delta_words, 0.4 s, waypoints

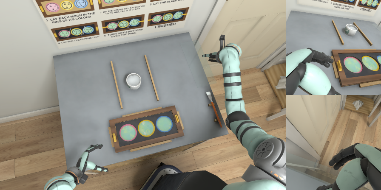R 396 936 579, -58 71 39, 80 59 12, 44, tips 13 8 105, 18 64 105, 4 66 105. L -102 868 69, 80 58 11, 32 -27 -91, 81, tips 13 10 103, 18 -89 104, 3 -89 106. Base. Camera 980, 6 93 36, 100 -6 0

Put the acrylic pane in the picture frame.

R right 13 up 2 away 3 tipaway 7 cw 5 tipleft 13 close 18t501515499i500492499m500495500 L right 0t500500500i500500500m500501500 B500500500
